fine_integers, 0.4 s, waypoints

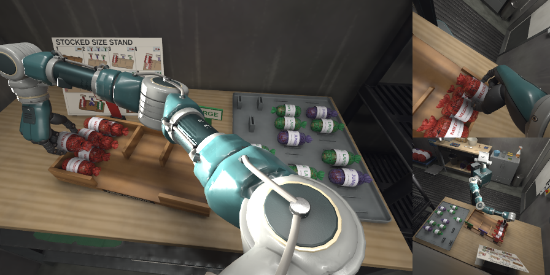R 636 -151 976, 11 -30 -95, -36 88 -32, 33, tips 16 14 124, 15 78 125, 6 45 63, -10 42 56, -22 42 51. Base. Head -55 48. Camera 100 -68 1412, 38 -55 -75, -82 -57 0
63622,-15125,97550,-5885,29895,-4943,3275,1609,1374,12431,1489,7805,12531,618,4493,6251,-977,4249,5582,-2210,4202,5101,0,0,0,-9597,8376

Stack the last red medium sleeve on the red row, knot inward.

63622,-15125,95550,-5804,29924,-4949,1773,1727,3146,12139,1723,5960,12221,620,4500,6251,-992,4195,5635,-2136,4090,5231,-72,-37,-6,-9582,8372
